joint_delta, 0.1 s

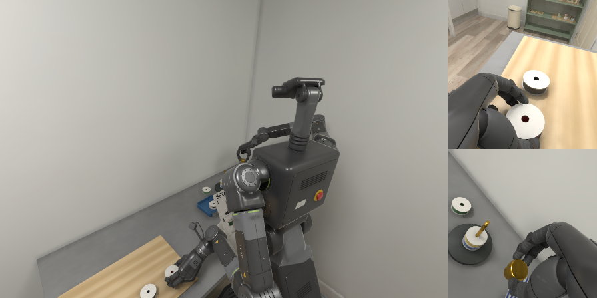R joints 103 52 -119 102 79 -35 25, 510 -209 221, 0 0 -100, 85 53 0, 23, tips 16 27 124, 24 65 126, 6 65 125, -11 43 56, -22 42 51. L joints -44 11 -2 126 -47 -93 161, 127 425 36, 49 49 -72, 70 -71 0, 46, tips 15 -16 124, 23 -78 125, 6 -76 125, -10 -40 63, -21 -39 57. Torso joints 396. Base. Camera -401 576 828, 75 -52 -41, -54 -84 6

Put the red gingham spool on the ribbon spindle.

R500500500500500500500485t501515496i498491498m500493498r500500500l500500500 L490510506555508466469485t501490499i499506500m500506499r500500498l501500498
